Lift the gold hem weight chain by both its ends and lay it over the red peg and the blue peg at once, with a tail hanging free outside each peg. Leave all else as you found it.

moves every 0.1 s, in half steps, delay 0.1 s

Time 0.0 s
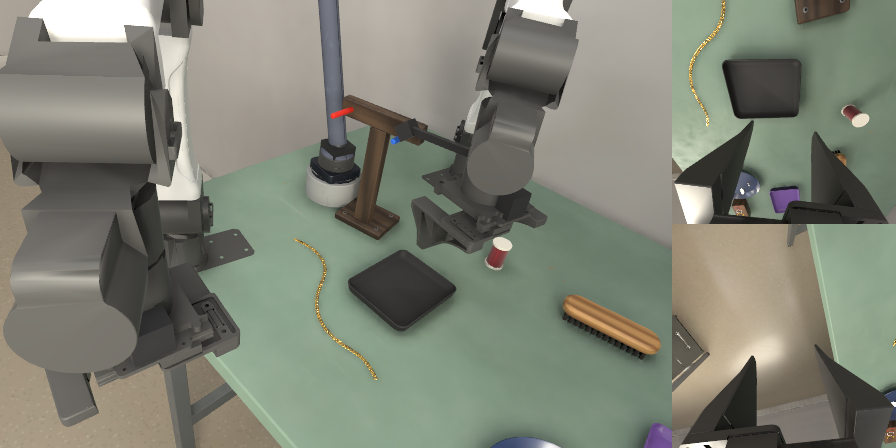C537 R463594317500600500583500555075 L545594372500600500583501556075

hold
R508498512498500499500 L502500494
R522498532495498496495 L502502488497502501495
R541496556489498494500 L503504475495504502500
R558496575485496490491 L506504462492506504491
R567496589482494485500 L502508449490506503500
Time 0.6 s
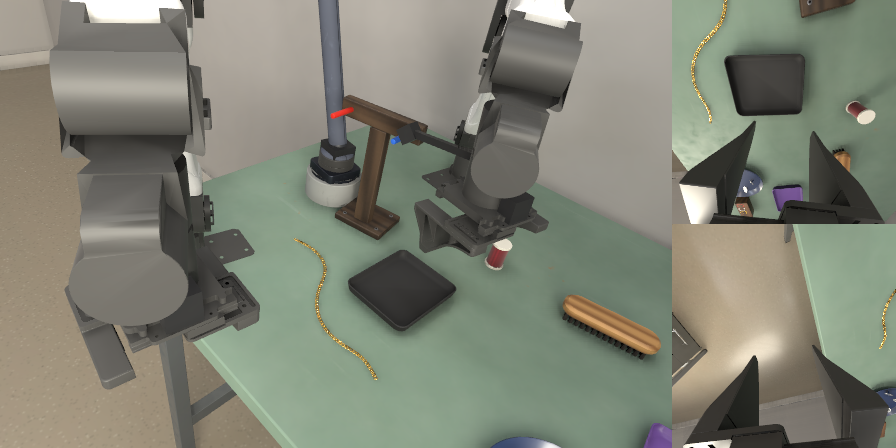C537 R469593324503600495583500556061 L546594369499600497584503554062

R572498593482492480487 L494510442489508500487
R571502597482490479500 L485514437486508497500
R569506602481488476488 L479516430485510494488
R561512606482488474500 L474518433484510492500
R553518609484488475493 L466520436483512489493
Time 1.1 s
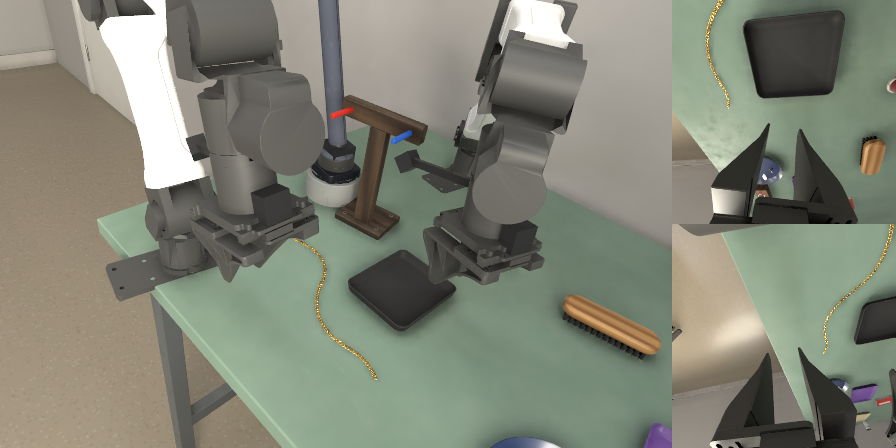C537 R486593347521596481577495563036 L543597354499599486587507548036

R544526612484486475500 L463522446483512487500
R534532615483486477500 L463526456483514487500
R528540615483484477500 L462532465483514487500
R525546610480484480500 L461534468483514487500
R524550601479480482500 L458534463481512489500
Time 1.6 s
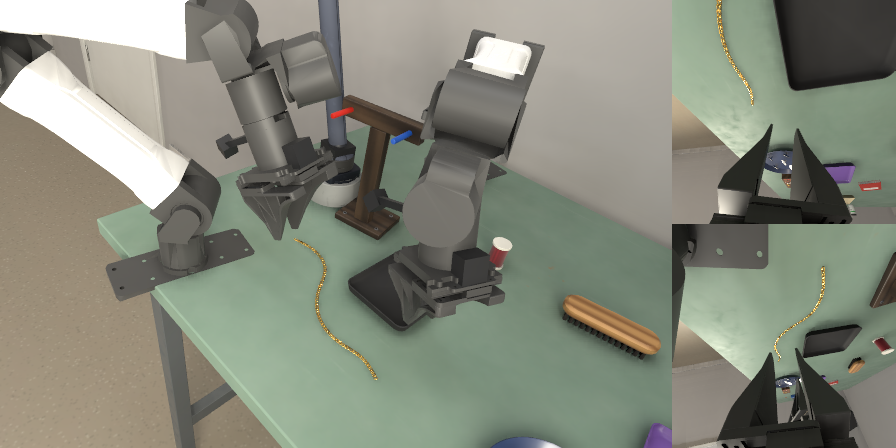C537 R495601374543586473567490574029 L534603342506596471592505538029

R524552590477476483500 L459542468483512489500
R521548570479476488500 L464540470484510492500
R516540549481478493500 L473532475488508493500
R511528528486486497500 L483520483
R506514513492492499500 L490512492496502499500
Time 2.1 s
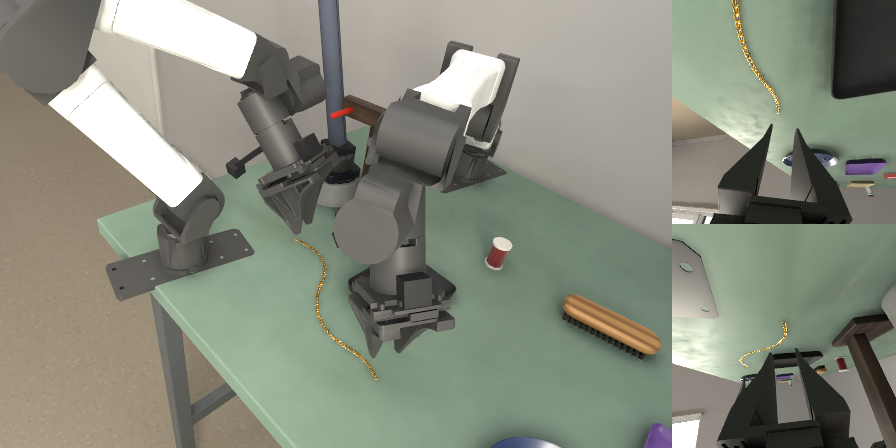C537 R501611391557576469552497585029 L526611335510591459595503530029

R502506505
hold
hold
R503502499501500498490 L499500497500502500492
R505512498503500499500 L495510496498502499500
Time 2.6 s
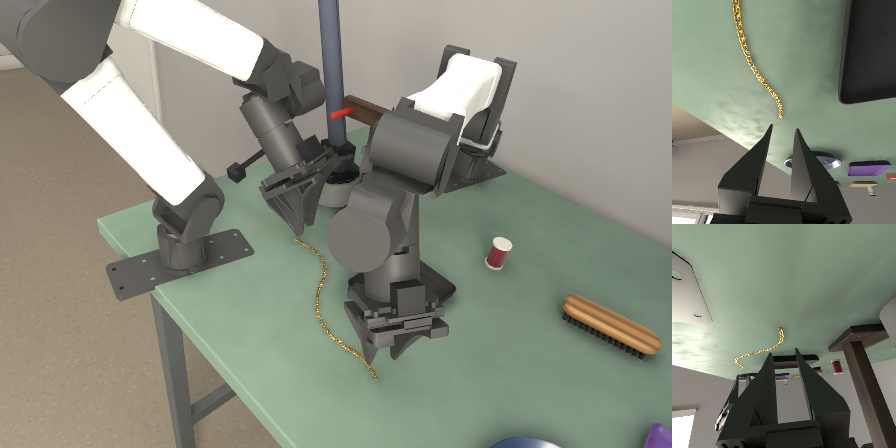C537 R501612392557576468550499586029 L525613335510590458595503530029

R507524498503500499500 L488522498
R507530498503500499500 L490530498499502497500
R505530498 L494530500
R503526499 L498526499
R501522498 L500522500
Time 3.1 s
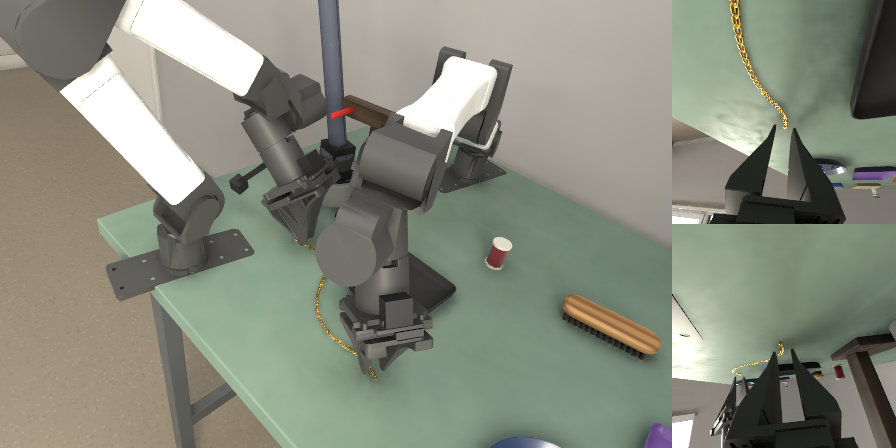C537 R502618392558575469550497586019 L523618335510590458596502528021

R500516500 L500518500
hold
R503496503500500500500 L500500500500500500500
hold
hold
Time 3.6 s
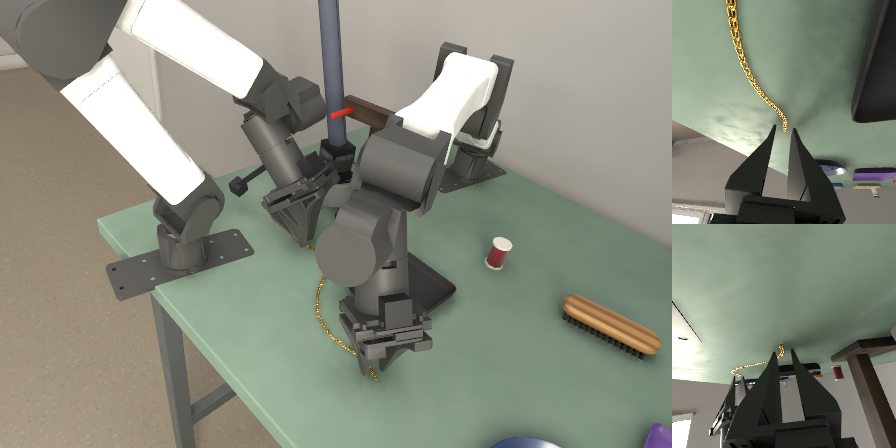C537 R502618391558575469549498587019 L523618335510590457596503528021

hold
hold
R499506497503500499500 L499508497
R498510495 L499514497
R498512495503502499500 L498514499
R499510497 L500516500
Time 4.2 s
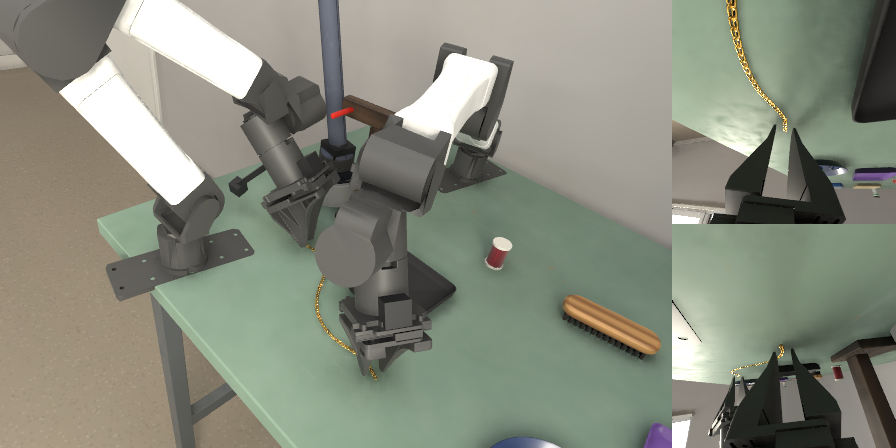C537 R502619391558575470549497587019 L523618334510590457596503528021

R501510498 L500518500
hold
hold
R501508498
R501506498502502501481 L498516499502500501479
hold
